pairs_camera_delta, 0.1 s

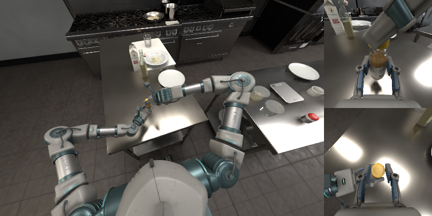R -96 -52 728, -54 6 84, 60 -67 44, 38. L -98 -11 790, 38 -65 66, 92 33 -20, 41. Base. Head -18 58. Camera 751, 0 -53 -85

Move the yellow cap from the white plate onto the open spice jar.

R: position x=+1 y=+2 z=+2 rotation rx=+0.2 ry=+0.2 rz=-0.1 grip=-11 | L: position x=+0 y=+0 z=-1 rotation rx=+0.2 ry=+0.0 rz=+0.0 grip=-12
